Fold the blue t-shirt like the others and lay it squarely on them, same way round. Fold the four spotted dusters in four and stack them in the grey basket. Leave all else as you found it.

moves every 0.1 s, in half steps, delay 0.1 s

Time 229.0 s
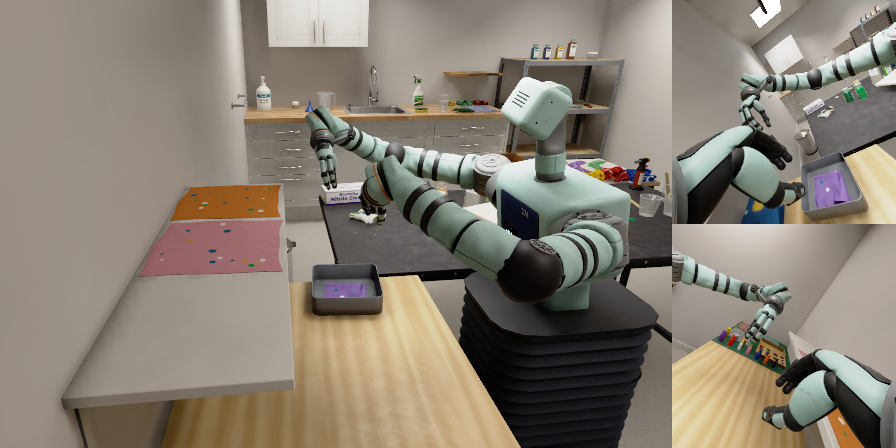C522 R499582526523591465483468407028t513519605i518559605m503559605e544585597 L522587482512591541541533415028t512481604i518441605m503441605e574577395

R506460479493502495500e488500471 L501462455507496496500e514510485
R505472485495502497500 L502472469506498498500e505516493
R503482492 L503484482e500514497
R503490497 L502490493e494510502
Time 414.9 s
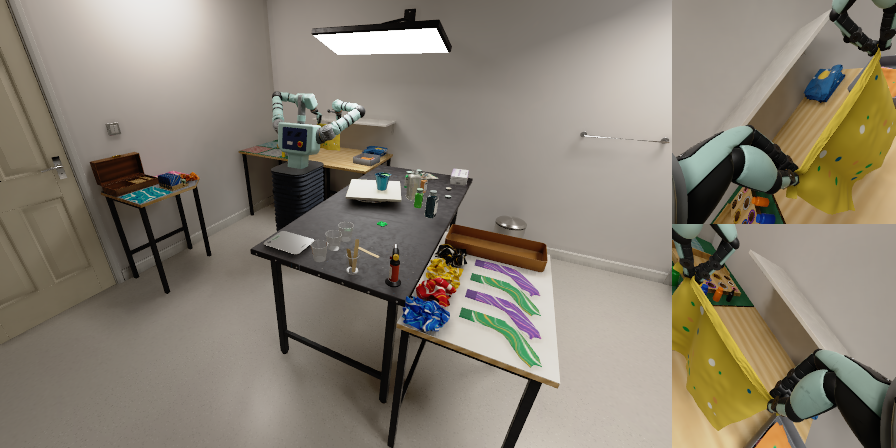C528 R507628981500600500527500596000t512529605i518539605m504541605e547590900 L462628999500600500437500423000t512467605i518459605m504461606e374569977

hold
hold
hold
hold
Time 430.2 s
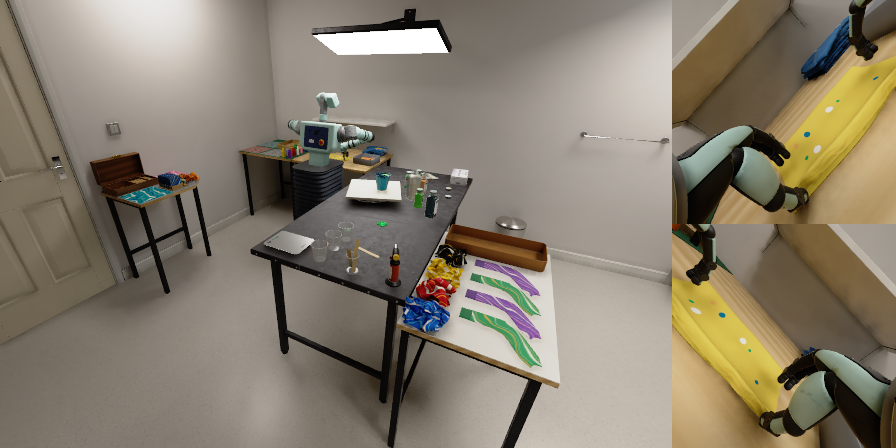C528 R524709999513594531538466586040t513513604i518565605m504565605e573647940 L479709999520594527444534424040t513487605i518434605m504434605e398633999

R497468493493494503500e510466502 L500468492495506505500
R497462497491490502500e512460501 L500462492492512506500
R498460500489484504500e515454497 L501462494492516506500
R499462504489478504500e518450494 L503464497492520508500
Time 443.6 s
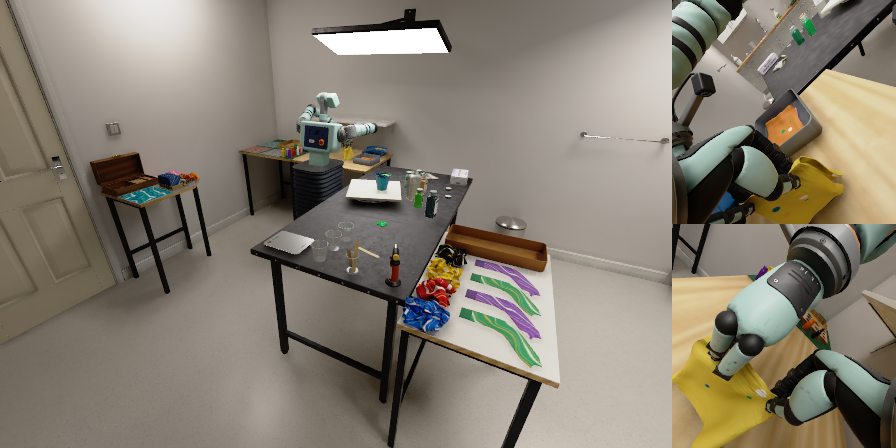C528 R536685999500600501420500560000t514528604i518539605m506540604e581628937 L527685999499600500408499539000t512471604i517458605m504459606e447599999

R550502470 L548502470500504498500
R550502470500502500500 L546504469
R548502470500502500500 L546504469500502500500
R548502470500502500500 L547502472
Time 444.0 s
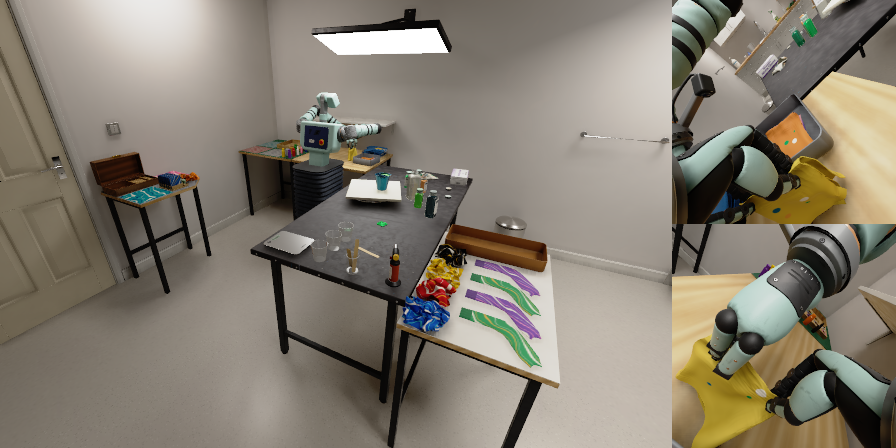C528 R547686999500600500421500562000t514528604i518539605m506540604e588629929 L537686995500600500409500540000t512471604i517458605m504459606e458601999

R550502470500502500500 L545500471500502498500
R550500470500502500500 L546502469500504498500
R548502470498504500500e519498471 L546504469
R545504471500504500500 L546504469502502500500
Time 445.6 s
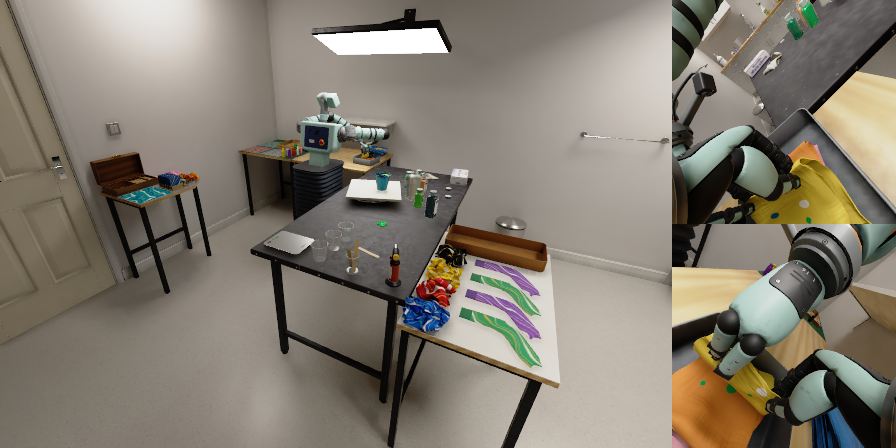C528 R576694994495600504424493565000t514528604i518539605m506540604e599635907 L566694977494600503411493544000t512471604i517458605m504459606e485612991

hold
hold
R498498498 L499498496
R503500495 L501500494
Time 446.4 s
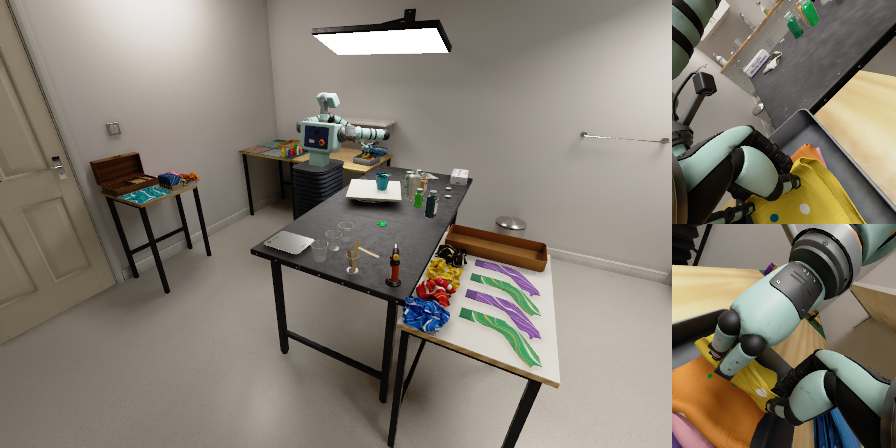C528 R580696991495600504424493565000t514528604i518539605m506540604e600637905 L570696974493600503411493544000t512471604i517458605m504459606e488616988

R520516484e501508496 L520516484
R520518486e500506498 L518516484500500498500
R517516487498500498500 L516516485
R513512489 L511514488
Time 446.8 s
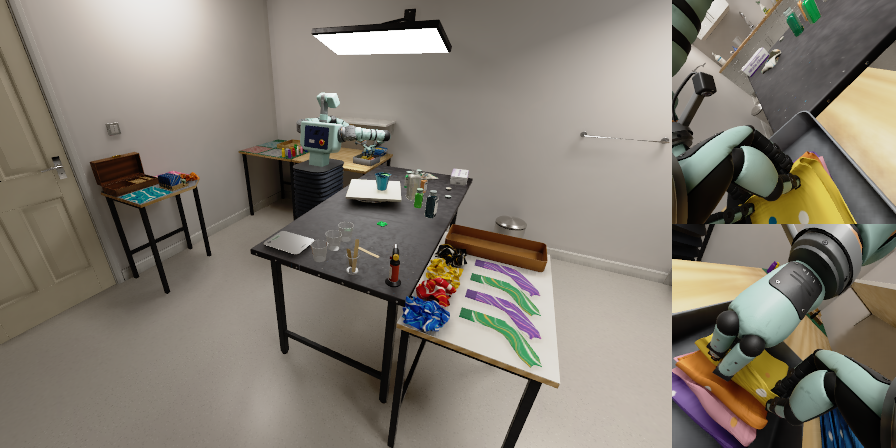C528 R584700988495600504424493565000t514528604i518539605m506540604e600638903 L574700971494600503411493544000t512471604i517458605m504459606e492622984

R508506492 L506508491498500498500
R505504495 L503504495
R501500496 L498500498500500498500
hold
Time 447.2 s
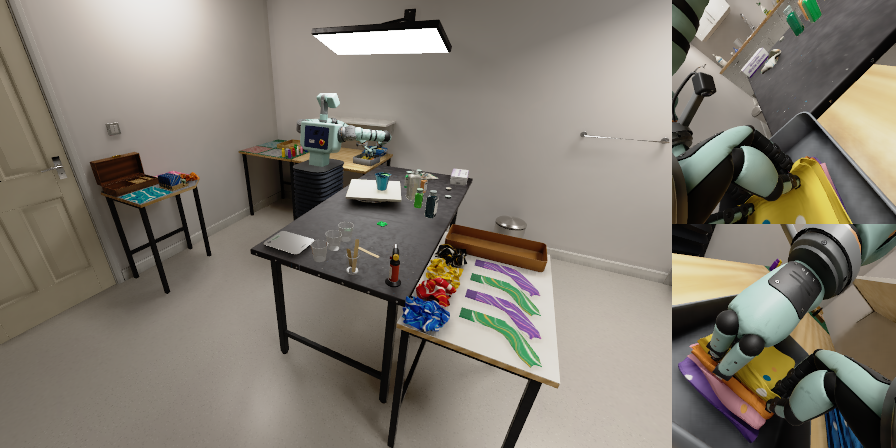C528 R587702987496600504424494565000t514528604i518539605m506540604e600639903 L576703970495600502411494545000t512471604i517458605m504459606e493625982

hold
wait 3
R496496501 L494496499
hold
R496496501
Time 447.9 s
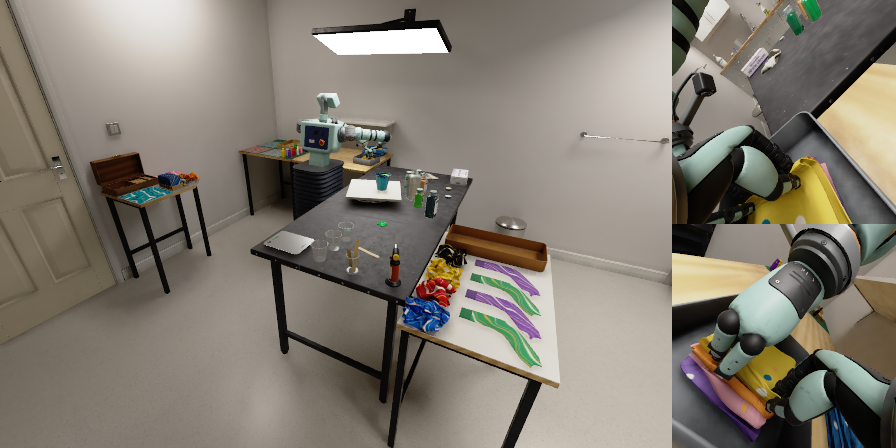C528 R586702987496600504424494565000t514528604i518539605m506540604e600639903 L576703970495600503411494545000t512471604i517458605m504459606e493625983

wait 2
Rt502527488
R498494500t501520493i498490495m498497498 Lt503480492i499510495m500505496
Rt499506498i500507501m498507500 Lt501495498i500495500m499493499
Rt499495500i500515501m498515501 L496494499t501506500i501487500m499486500
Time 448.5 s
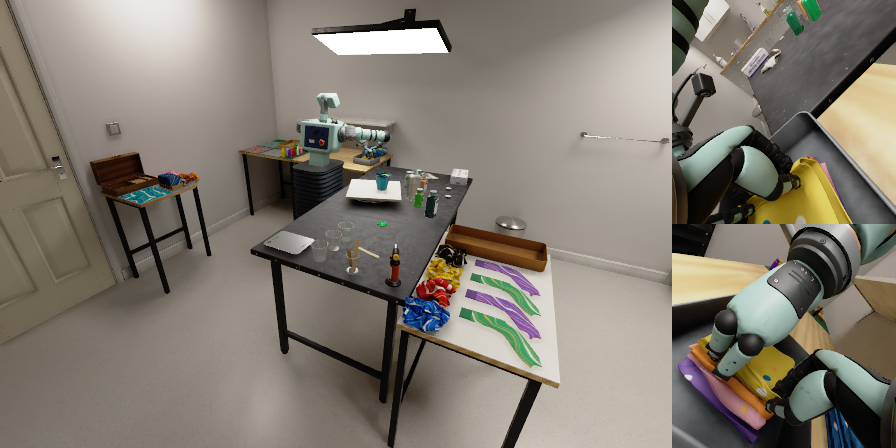C528 R586702987496600504424494565000t514528604i518540605m505540604e600639903 L576703970495600503411494545000t512471604i516457605m504458606e493625983

Rt499492500i500517501m499513500 Lt501509501i502485500m500487500
Rt499491501i499514500m499512501 L496496499t500510501m500489500
Rt499496500i500506499m499506500 Lt500505501i500495500m500495500
Rt500499500
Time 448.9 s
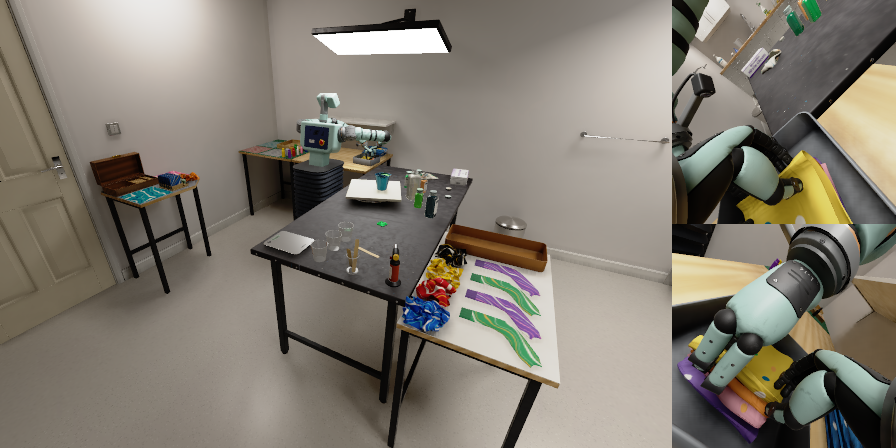C528 R586702987496600504424494565022t513522604i518557606m504556605e600639903 L576702970495600503411494545022t513478604i518443605m503443605e493625983

Ri500499500
R497496497
R497494497 L496494499
R496492499 L496492499
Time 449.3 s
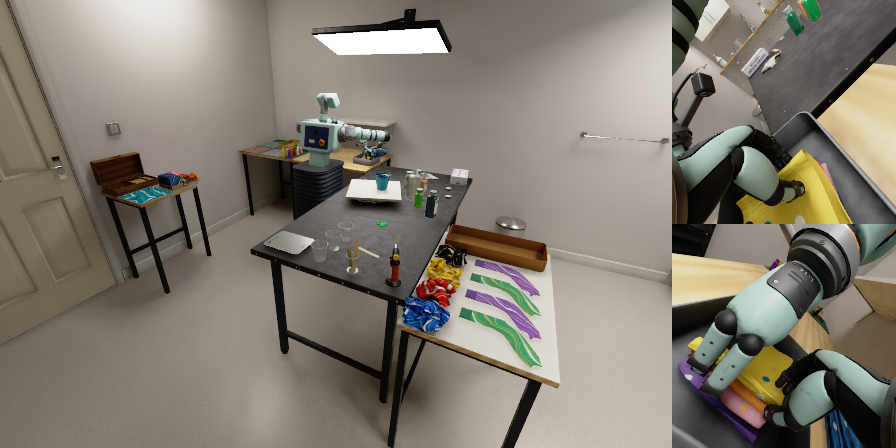C528 R586702987496600504424494565023t513521604i518557605m503558605e600639903 L576702970495600503411494545024t513479605i517442605m503442605e493624983

hold
R498494500 L497494497
L497494497
R498490498 L497490497
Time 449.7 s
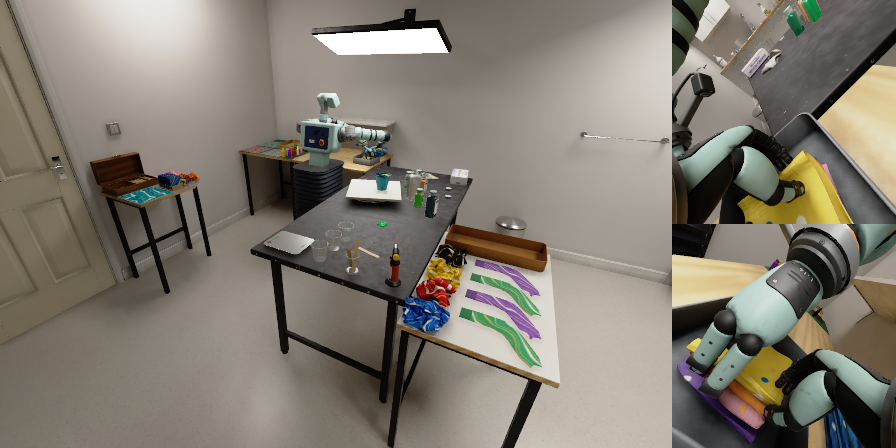C528 R586701987496600504424494565023t513521604i518557605m503558605e600638903 L576702970495600503411494545024t513479605i517442605m503442605e493624983

R498484498 L498484498
R498474498498500498500 L498474498500500498500
R499466496 L498464498498500498500
R497456497498500498500 L497456497498500498500
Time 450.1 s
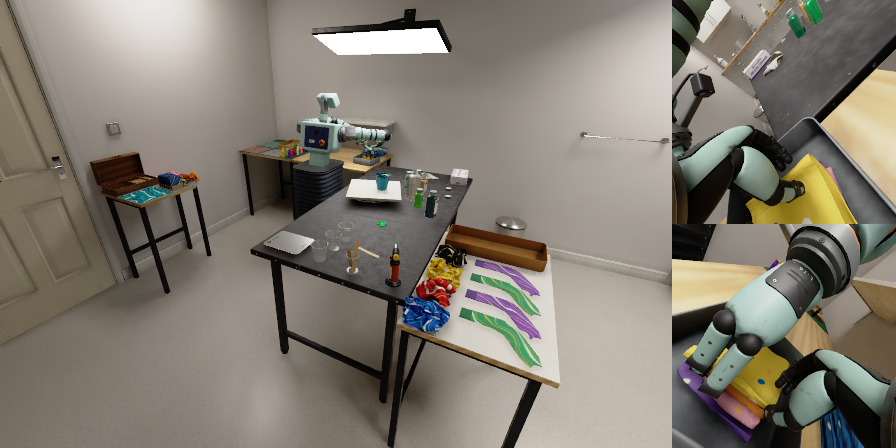C528 R587697987497600503424495565023t513521604i518557605m503558605e601636902 L576697970496600502411495544024t513479605i517442605m503442605e492620983

R496450499497500497500 L494452499499500496500
R493450503497498497500 L491450502499498496500
R487452505497498497500 L488450506497498497500
R484452509 L486452507497500497500
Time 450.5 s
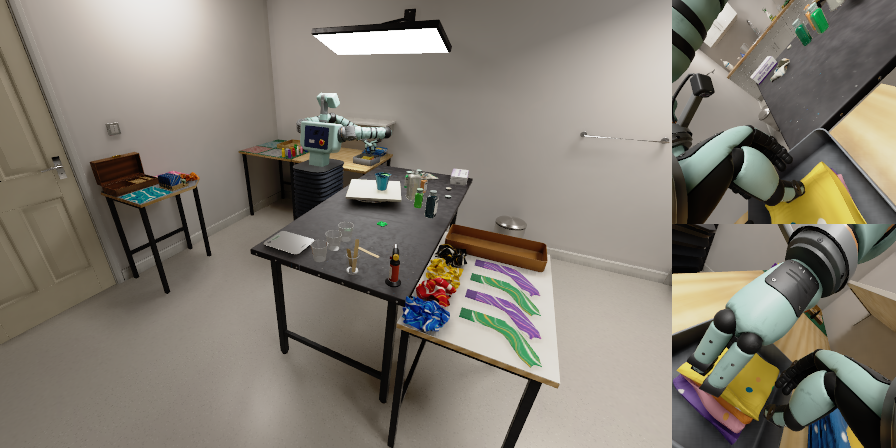C528 R585685987499600501423499564023t513521604i518557605m503558605e601630902 L575686970499600501410499544024t513479605i517442605m503442605e489612986

R483452511498498498500 L482454508498498498500
R479456512 L479456510
R475458511e494478517 L477458511
R475464511500498500500 L475464511500498500500
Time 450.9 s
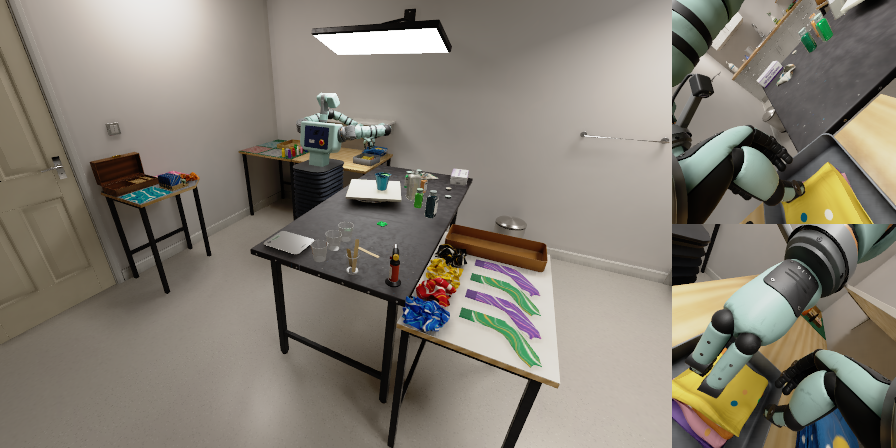C528 R582677990500600500423500563023t513521604i518557605m503558605e600625905 L572678973500600500410500543024t513479605i517442605m503442605e485604989

R477470511 L477470511
R482480508 L482480508
R487486505 L488486506
L494492501
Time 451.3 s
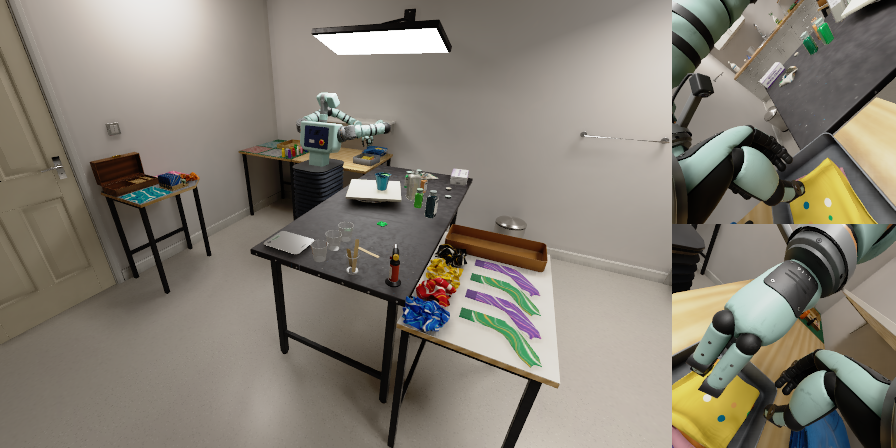C528 R578673992500600500422500563023t513521604i518557605m503558605e599623907 L568673975500600500409500542024t513479605i517442605m503442605e481600991

hold
hold
R496496499
Rt500497500i500504500m500503500 L496496501t500502500i500498500m500498500
R497492497500502500500t500491500i500509500m500509500 L491494502500498498500t500507500i500493500m500492500e494502507
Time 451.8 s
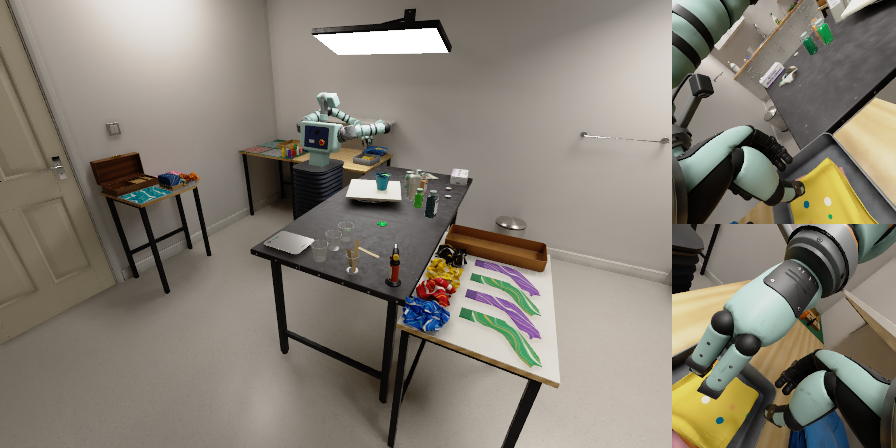C528 R578673992500600500422500563024t513521604i518558605m503558605e599623907 L568673975500600500409499542025t513479605i517442605m503442605e481600991

R497488495502506500500t500486500i500514500m500514500 L483490504500494498500t500513500i500487500m500487500e487496513
R498478491504512501500t500483500i500517500m500516500e503500497 L471482510498490498500t500517500i500484500m500484500e477478513
R497468487504516501500t500482500i500518500m500517500e505482479 L462474516499486496500t500518500i500482500m500483500e467462509
R496464483503522503500t500482499i500517499m500518500e507472471 L450470520499480496500t500518499i500482500m500482500e459452507
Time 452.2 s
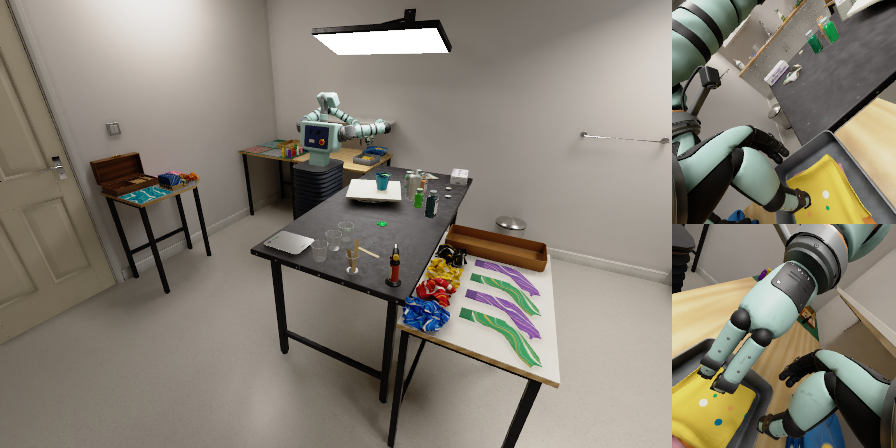C528 R578669991499600502428498569061t513503605i518577606m503576605e600620903 L563670977502600500406502535059t513496605i517424606m503425606e476594993

R494462482503524505500t500486499i500512499m500513500 L444468522499478496500t500514498i500487499m500486500e457446501
R495460485505524503500 L443466524499478494500e457438490
R495466485505526503500m500503500 L441470524499478494500e461440483
R494470482505528505500 L441472524497476495500e461446481
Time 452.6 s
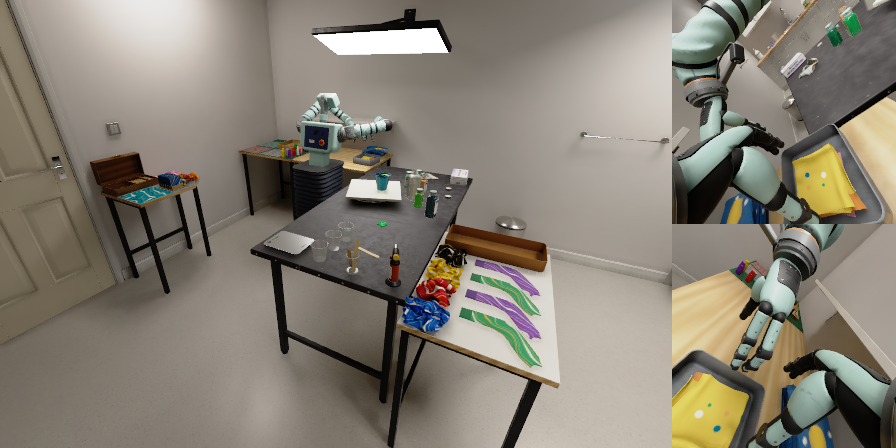C528 R578662987497600506442494582080t512490603i518587605m503589605e602614895 L551664983507600500402507519081t513510604i518411604m503411606e466579991

R494474482505528505500 L441478526497476495500
R495480485505528503500 L440484528499476496500
R493486486504530501500 L440488528501476496500
R487490487504532501500 L441490526503474497500
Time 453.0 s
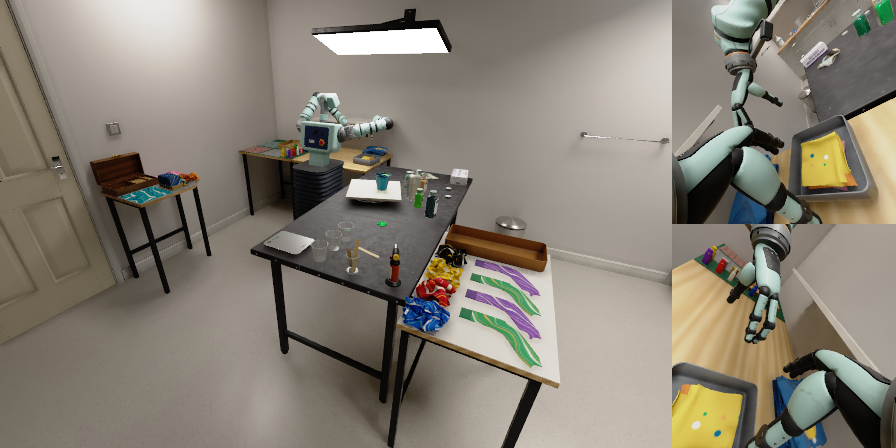C528 R577658984496599510462489592080t513489603i518587605m503590605e602610887 L539660989511599500401511500081t513510603i518411604m503411606e457570987

R481492485504532499500 L441492526502474498500e470476487
R476494486504532499500 L443492524500476498500
R470494489504532501500 L443494526500476498500
R463492490506532501500 L445494527503474497500e467486499
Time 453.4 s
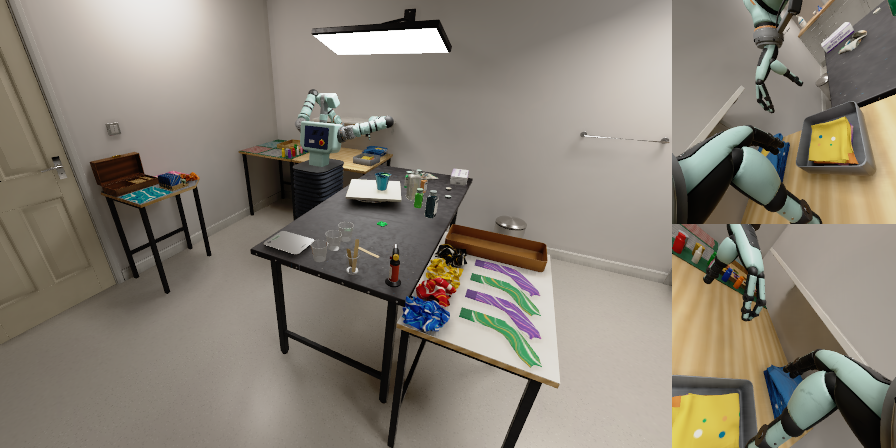C528 R572657981499599514486486598080t513489603i518587605m503590605e601606884 L527659995513599503403514481081t513510603i518411604m503411606e449565985

R461492489506534499500 L445494525503474497500e464490506
R458494488504534499500 L443494524500474498500e459494507
R453494489504534501500 L443494526500474498500e457498511
R448494492506534501500 L443496526501476496500e454504514
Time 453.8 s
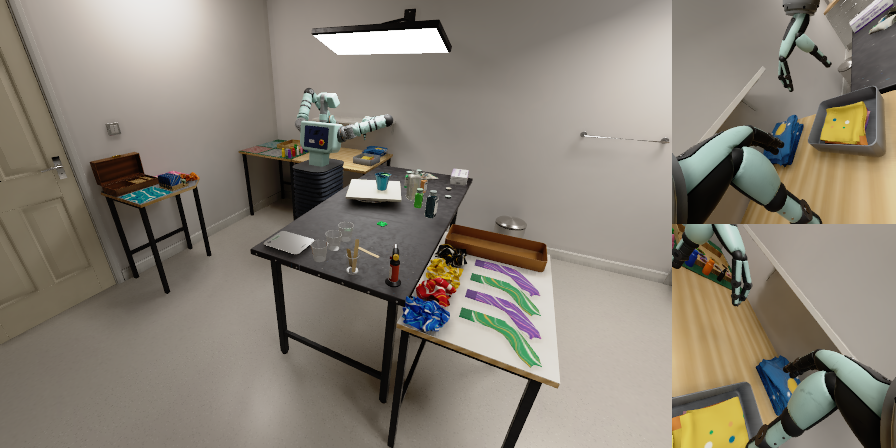C528 R564656979504598518511482598080t513489603i518587605m503590605e600604887 L515659999515599507409517462081t513510603i518411604m503411606e439563987

R446496494506534501500 L445496527503476497500e449506515
R442496493504534501500 L445496525502474498500e447512519
R442496493504532499500 L446496523500474498500e444516520
R444496494504530499500 L450496522501478496500e449516517
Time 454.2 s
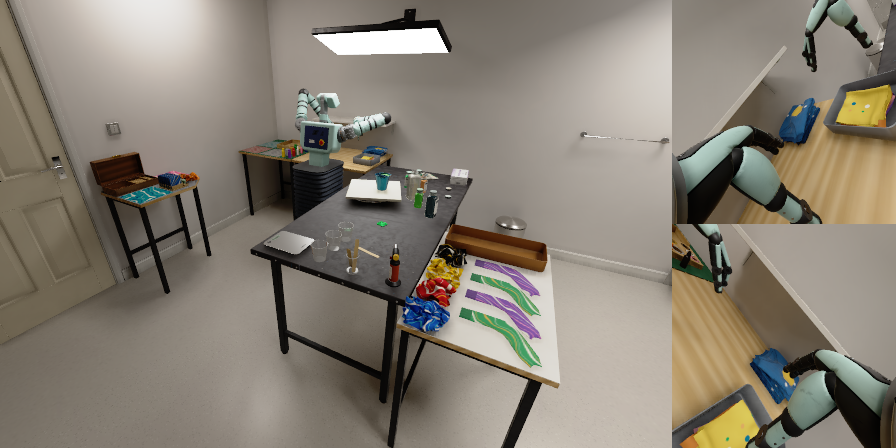C528 R550656978510597521537477590080t513489603i518587605m503590605e597601902 L502658999516598511420520444081t513510603i518411604m503411606e426566991

R452496493504526501500 L459498519502482498500e458516515
R466496494502518500500 L471498512502486500500e471514512
R480498496502512498500 L482496506500492500500e482510508
R491498496 L494496501500496500500e492506506
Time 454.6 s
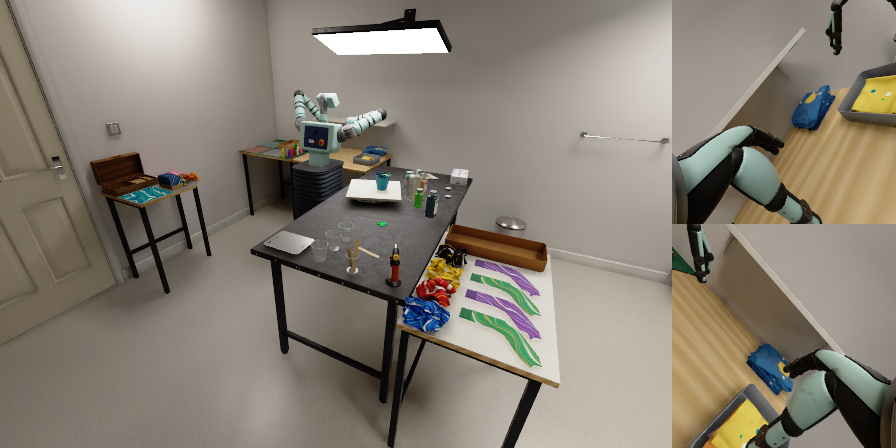C528 R544655978512597521548475584080t513489603i518587605m503590605e590597914 L496658999516598513425521437081t513510603i518411604m503411606e418569993

Le501504504
hold
hold
hold
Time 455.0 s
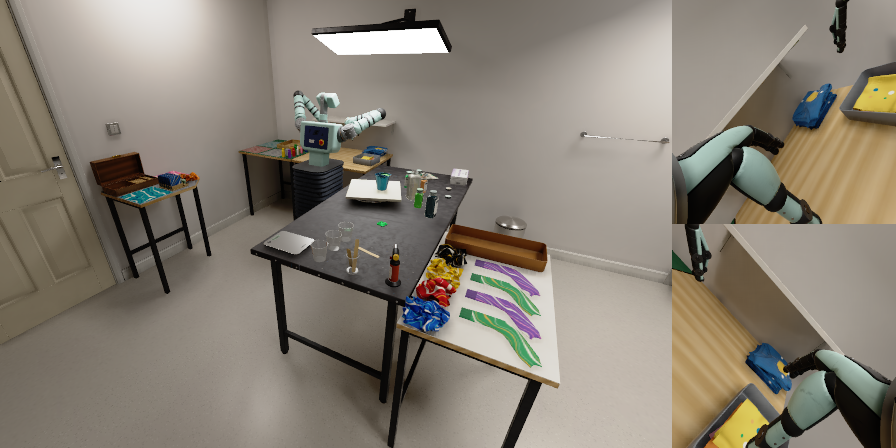C528 R544655978513597521548475584080t513489603i518587605m503590605e590597914 L496658999515598513425520437081t513510603i518411604m503411606e418569994

hold
hold
L500498498
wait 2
R498498498 L500496498
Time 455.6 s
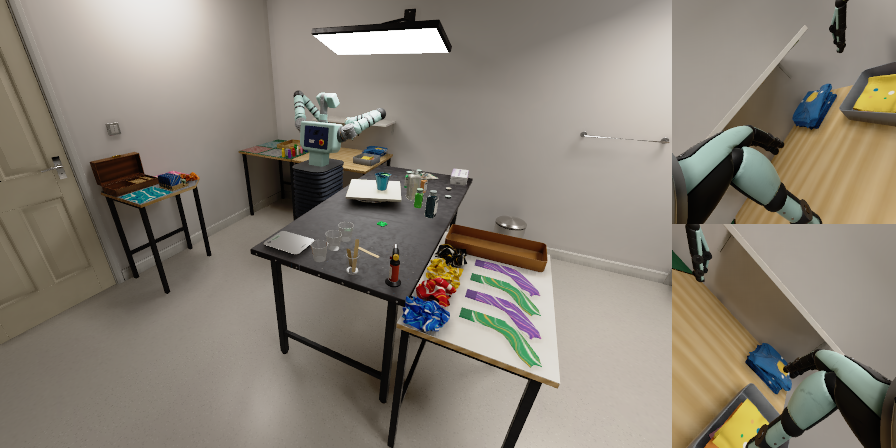C528 R544655978513597521548475584080t513489603i518587605m503590605e590597914 L496658999515598513425520437081t513510603i518411604m503411606e418569994

hold
hold
hold
hold
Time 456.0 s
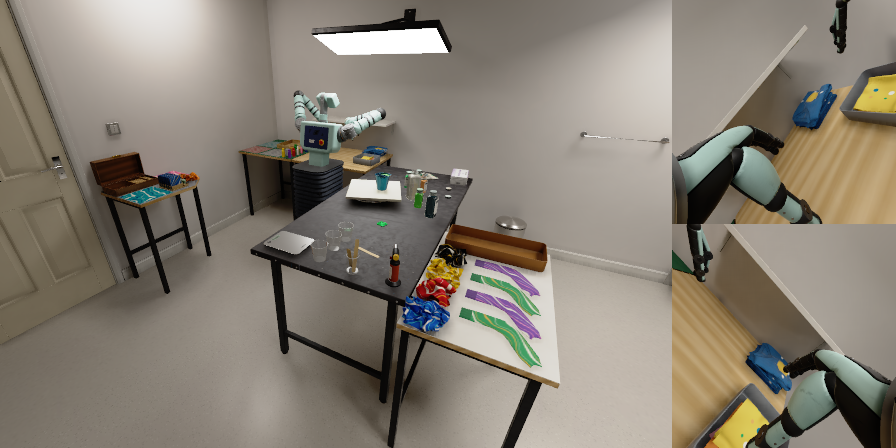C528 R544656977513597521548475584080t513489603i518587605m503590605e590597914 L497658999515598513425520437081t513510603i518411604m503411606e418569994

hold
hold
hold
hold
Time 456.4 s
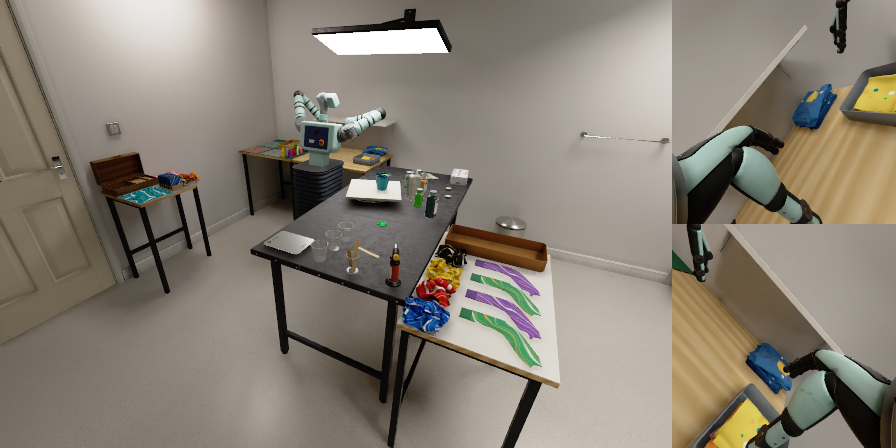C528 R544656978513597521548475584080t513489603i518587605m503590605e590597914 L497658999515598513425520437081t513510603i518411604m503411606e418569994

done
